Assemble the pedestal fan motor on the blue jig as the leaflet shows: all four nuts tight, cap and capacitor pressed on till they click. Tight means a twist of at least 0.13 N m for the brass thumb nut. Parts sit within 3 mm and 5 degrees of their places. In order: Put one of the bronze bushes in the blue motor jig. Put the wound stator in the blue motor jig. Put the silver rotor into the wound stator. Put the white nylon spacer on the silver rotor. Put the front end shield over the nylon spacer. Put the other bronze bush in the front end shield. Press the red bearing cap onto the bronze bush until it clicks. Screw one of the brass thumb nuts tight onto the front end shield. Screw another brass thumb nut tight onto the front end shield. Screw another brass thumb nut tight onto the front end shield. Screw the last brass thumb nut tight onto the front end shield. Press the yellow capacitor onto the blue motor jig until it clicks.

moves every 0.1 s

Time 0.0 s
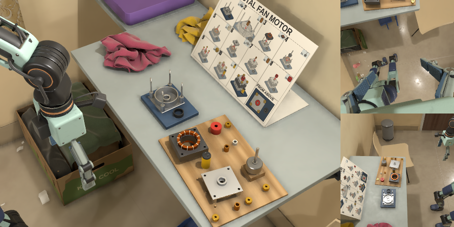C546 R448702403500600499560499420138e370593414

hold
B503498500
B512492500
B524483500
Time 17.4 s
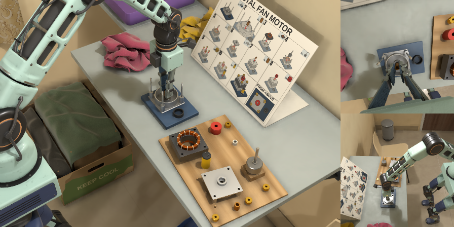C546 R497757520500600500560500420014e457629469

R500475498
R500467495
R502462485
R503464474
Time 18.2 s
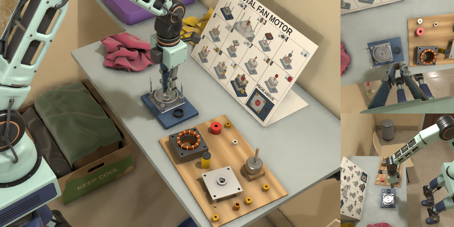C546 R499739499500600501560500420014e450613453

R502533484
R501543493e519518509
R501545498e520522512
R501539500e516520512
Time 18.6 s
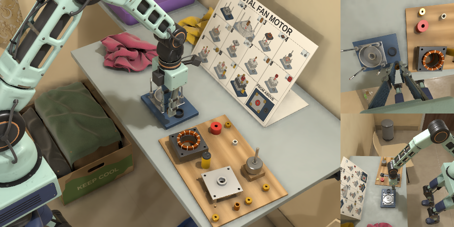C546 R499757496499600500560500420014e458619455

R500528500e510515510
R500517500e505509506
R499510500e503505503
R500506500e503503502
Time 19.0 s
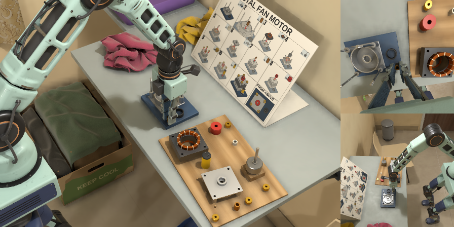C546 R499764496500600500560500420014e461624459

R500503500e501502501
R500501500500500500511e500501500
hold
hold
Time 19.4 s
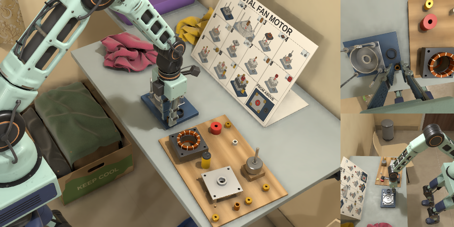C546 R499765496500600500560500420025e461625459

hold
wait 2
R500497500
R500494500
R500493500
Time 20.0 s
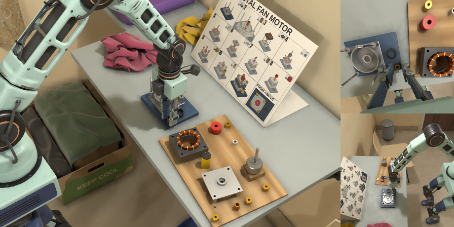C546 R499764496500600500560500420025e461624458

R501495500
R501497500
hold
hold
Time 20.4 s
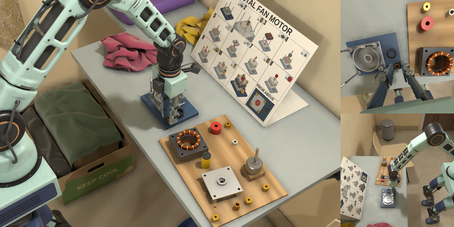C546 R499762496500600500560500420025e460623458

R500500500499500500497
hold
R500500500500500500500
hold
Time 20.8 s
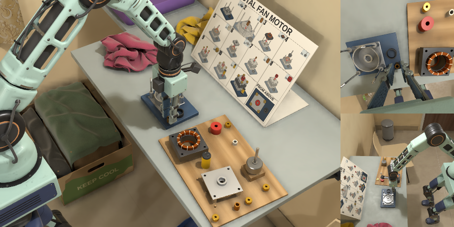C546 R499762496500600500560500420022e460624458

R500500500500500500478
hold
hold
hold
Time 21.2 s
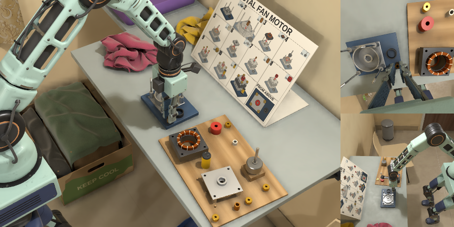C546 R499762496500600500560500420014e460623458

hold
hold
R500495500
R500487500
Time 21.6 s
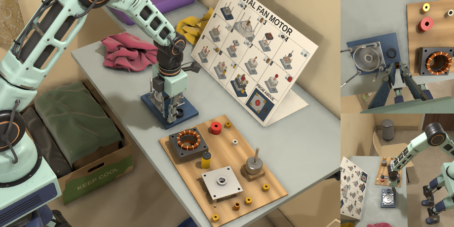C546 R500760496500600500560500420014e460623458

R499475500
R499465500
R500457501
R500455503
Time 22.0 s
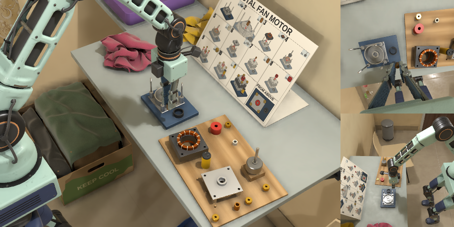C546 R499744496501600500560500420014e454615453

R499461511
R497473521
R496491533
R496506541
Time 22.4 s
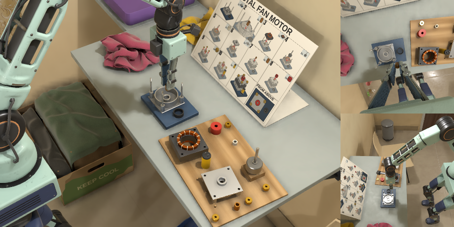C546 R498736507500600499560499420014e450613454

R497521540
R497531533
R498537521
R499537510
